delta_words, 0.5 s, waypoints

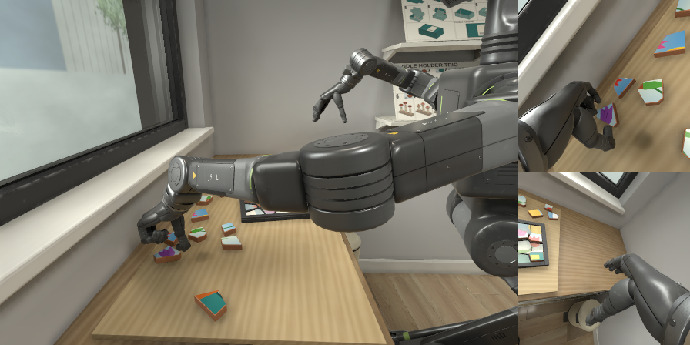R 263 139 1067, 1 100 0, -81 1 59, 96, tips 15 -12 123, 21 106 124, 4 106 125, -13 107 122, -28 104 102. L -215 356 558, 0 100 0, 89 0 -45, 32, tips 16 -15 108, 16 -79 109, 6 -44 74, -10 -40 66, -22 -39 59. Base. Camera 395, -1 31 95, 100 3 0

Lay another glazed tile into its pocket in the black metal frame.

R right 0 L down 19 tipaway 0 open 3t499502502i499498502m500500500r500500499l500500500 B500500500
